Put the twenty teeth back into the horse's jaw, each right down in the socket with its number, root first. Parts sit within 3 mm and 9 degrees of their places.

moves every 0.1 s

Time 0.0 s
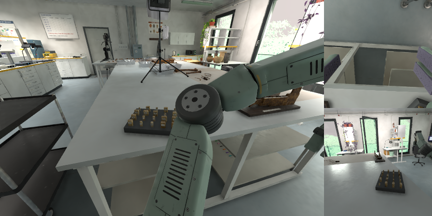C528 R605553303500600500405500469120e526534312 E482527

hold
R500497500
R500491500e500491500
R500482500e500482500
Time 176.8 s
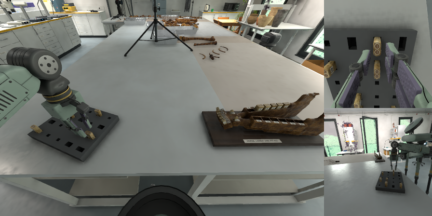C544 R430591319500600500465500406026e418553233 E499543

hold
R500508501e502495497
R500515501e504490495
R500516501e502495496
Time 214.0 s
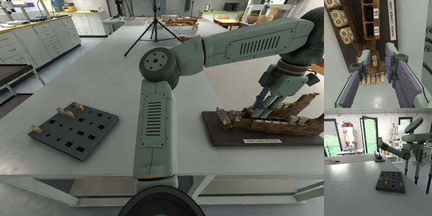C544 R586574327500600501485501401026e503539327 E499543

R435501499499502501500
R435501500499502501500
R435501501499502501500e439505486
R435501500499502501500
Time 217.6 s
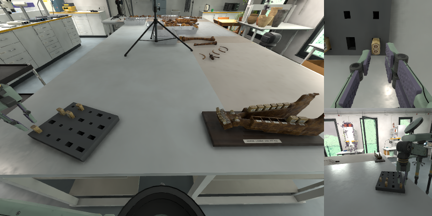C544 R370591326501600499465500406026e417554253 E499543

hold
hold
hold
R500505502
R499510503501500500500
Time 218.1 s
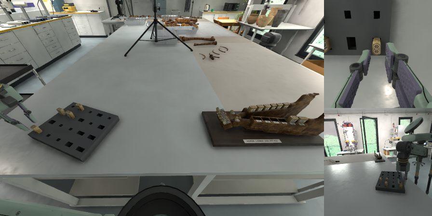C544 R370591326500600500465500406026e417554253 E499543

R499514502
R500513501
R501510500
R500506500
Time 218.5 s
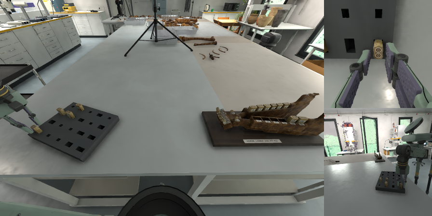C544 R370597327500600500465500406026e416556252 E499543

R500504500
R500504500
hold
hold
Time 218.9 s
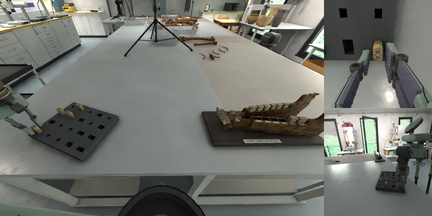C544 R370598327500600500465500406026e416557251 E499543

hold
R500500501500500500484
hold
R500500500
hold
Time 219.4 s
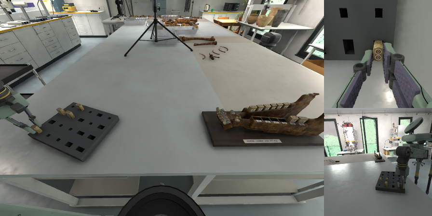C544 R370598327500600500465500406016e416557252 E499543

hold
hold
R500500500500500500494
hold
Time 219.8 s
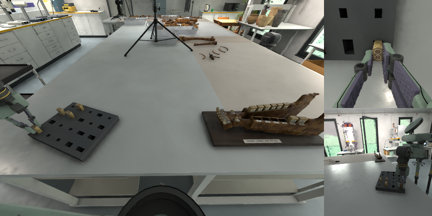C544 R370598327500600500465500406015e416557252 E499543

R500496500
R500489500
R500480500
R500473500
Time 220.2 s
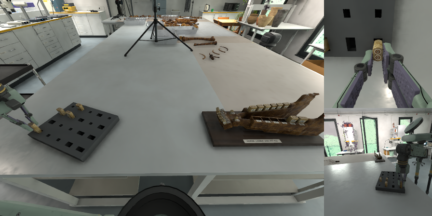C544 R370593327500600500465500406015e417555252 E499543

R500469500
R501471500
R501479501
R500490500
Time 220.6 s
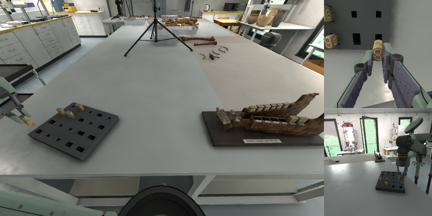C544 R370582327500600500465500406015e419550256 E499543

hold
hold
hold
R514498501
R529495501
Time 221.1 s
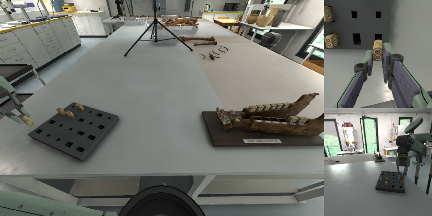C544 R371582327500600500465500406015e419549255 E499543

R543491500500499501500
R551490499
R556490500500498499500
R559490500
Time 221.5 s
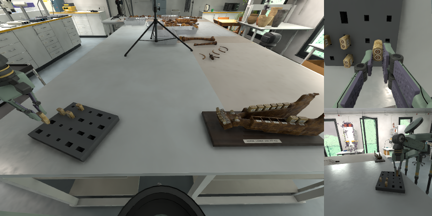C544 R392578327498600501466500406015e419547246 E499543

R559489500500498498500
R559490500499498499500
R559490501499498499500e503494498
R560491501500498499500e501497501
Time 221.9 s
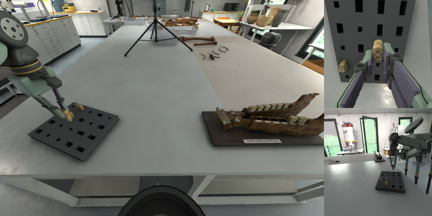C544 R413575327499600500469500405015e421543242 E499543

R558491501e500499505
R558492500500498499500e499501510
R559493500e500500514
R559493501499498499500e500500519
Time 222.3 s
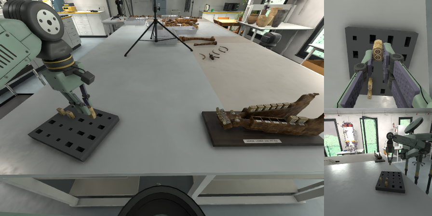C544 R440571327499600500471500404015e421543245 E499543

R559493501e501498523
R559493501500498499500e502498526
R559494500500498499500e503498530
R559494500500498499500e505499535
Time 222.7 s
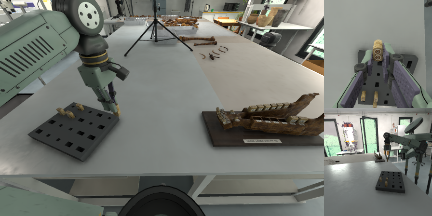C544 R460569328499600500474500404015e422541255 E499543

R560495501e509494536
R560495501500498499500e513490536
R559495501e515490538
R560495501500498499500e519486537
